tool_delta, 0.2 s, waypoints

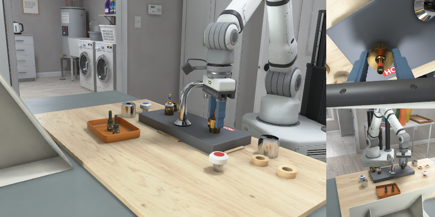R 151 243 805, 1 100 0, -23 0 97, 39. Camera 1117, 1 26 97, 100 -3 0

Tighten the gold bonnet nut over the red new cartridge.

R503499500500501548462
